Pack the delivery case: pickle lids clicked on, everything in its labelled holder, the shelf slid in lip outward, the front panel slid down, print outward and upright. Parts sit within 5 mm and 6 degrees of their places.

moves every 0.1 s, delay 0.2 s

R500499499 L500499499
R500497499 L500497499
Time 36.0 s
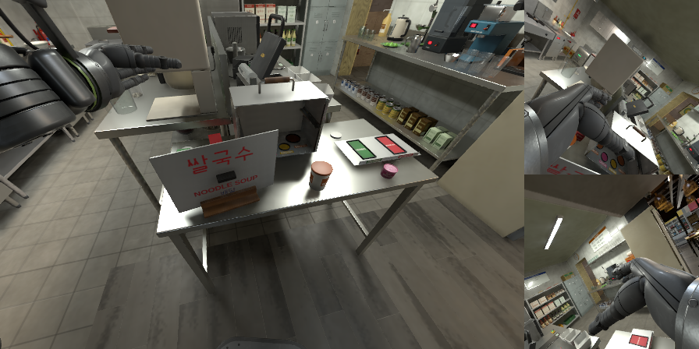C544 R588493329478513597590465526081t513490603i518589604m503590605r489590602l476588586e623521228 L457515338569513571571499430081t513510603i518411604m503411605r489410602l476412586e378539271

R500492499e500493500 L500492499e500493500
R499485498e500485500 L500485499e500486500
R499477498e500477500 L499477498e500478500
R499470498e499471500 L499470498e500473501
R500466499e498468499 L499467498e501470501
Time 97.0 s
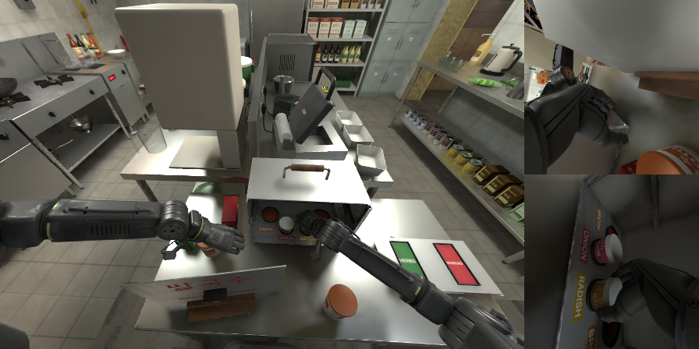C544 R541654344532588536427498569045t512509604i518566605m503566606r489565602l477562592e596605260 L473632315508593537406495534050t512492605i518430606m503430606r489430602l477428592e386557284

Rt500499500i500501500m500501500r500501500l500501500
Rt500499500i500502500m500502500r500502500l500502500
Rt500498500i500502500m500503500r500503500l500503500
Rt500497500i500503500m500503500r500503500l500504500
Rt500493500i500508500m500508500r500510500l500510500
Rt501491500i500511500m500511500r500513500l500514498
Rt501494500
Rl501506498
hold
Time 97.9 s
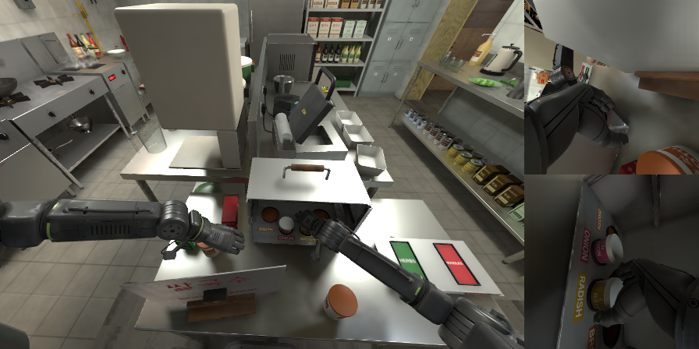C544 R541654344532588536427498569065t512500604i518578605m503578606r489578603l476576591e596605260 L473632315508593537406495534050t512492605i518430606m503430606r489430602l477428592e386557284

hold
R499495499
R497484497
R496474495
R495469493
R495472493
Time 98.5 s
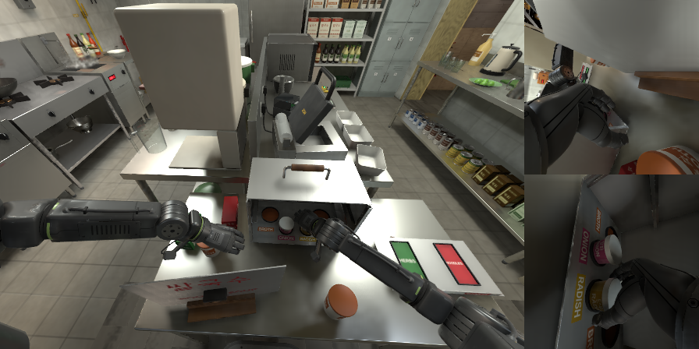C544 R540652343532588536427498569067t513500604i518579605m503579606r489580602l477578590e596604260 L473632315508593537406495534050t512492605i518430606m503430606r489430602l477428592e386557284

R497481495
hold
hold
hold
hold
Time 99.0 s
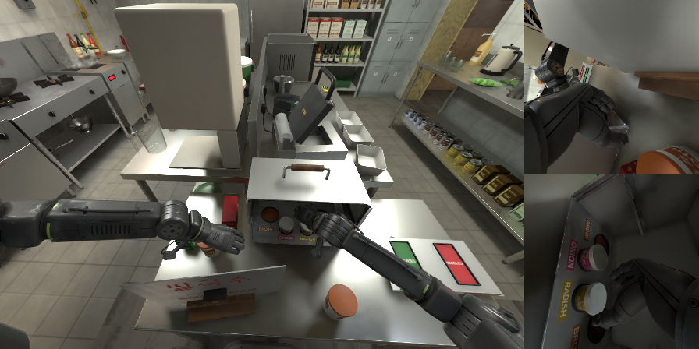C544 R539643342532588536427498569067t513500604i518579605m503579605r489580602l477578590e598603261 L473632315508593537406495534050t512492605i518430606m503430606r489430602l477428592e386557284

Rt500499500i500501500
Rt500494500i500508498m500504499r500501499
Rt500483496i500519493m500514496r500509498l499504498
Rt499476490i500526487m500524490r501516495l499511495
Rt500476485i500523487m500524488r501526489l498522486
Rt498484488i500514490l498521483
Rt501493493m500510493
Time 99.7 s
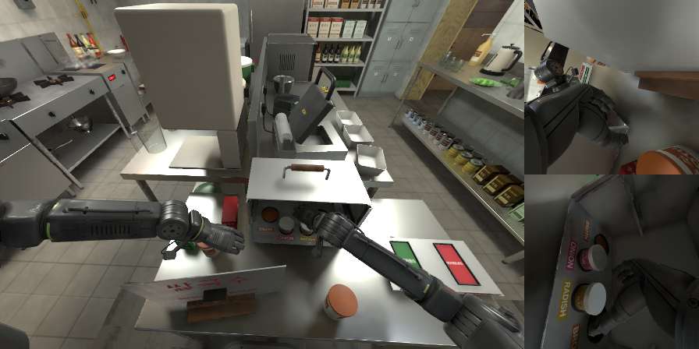C544 R539643342532588536427498569081t512480599i518600597m503597600r489591599l476586587e598603261 L473632315508593537406495534050t512492605i518430606m503430606r489430602l477428592e386557284

Rt501498497r500507494
hold
R502499496498500502500t500504504i500496504m500495505r500495504l501495505
R506499489494501508500t500509508i500491508m500489509r500489509l501489509
R511499481489503514500t500511509i500489509m500488509l501490509
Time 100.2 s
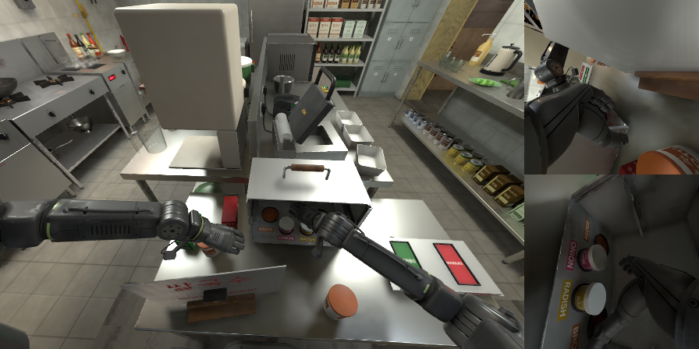C544 R539643342531588536427498569081t513469589i518609589m503610591r490610588l475601574e598603261 L473632315508593537406495534050t512492605i518430606m503430606r489430602l477428592e386557284

R516500472484505521500t500510506i500488508m500487508r500488508l500495504
R520499466480506525500t500506504i500491506m500494504r500494503l500498502
R522499462478506528500t500505502i500495503m500495503r500495503
R523499461477506529500t500504503i500496503m500497502
R523499460477506530500t500501501i500498501m500498501
